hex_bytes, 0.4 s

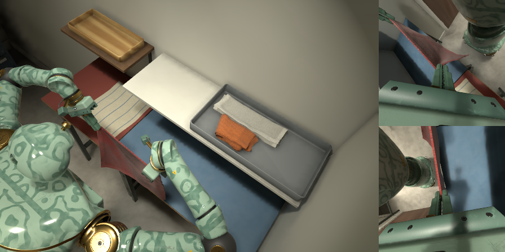R -76 910 386, -21 97 15, 61 1 79, 5. L -310 912 566, 46 80 -38, -81 56 19, 3. Base. Camera 1960, 4 84 54, 100 -5 0

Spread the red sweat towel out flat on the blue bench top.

7C78998CE7F385E7FCF077488518C376578E822FFF800800800
